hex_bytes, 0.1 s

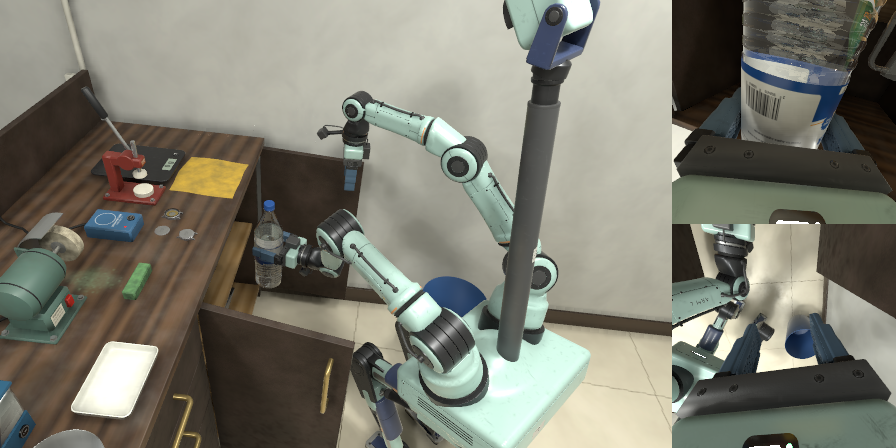R 99 733 1098, 0 100 0, 2 0 100, 62. L -142 953 1050, -94 1 35, -35 0 -94, 87. Camera 1548, 5 63 77, 100 -8 0

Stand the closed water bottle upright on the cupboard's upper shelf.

8008008008008008005627FC803800800800800228
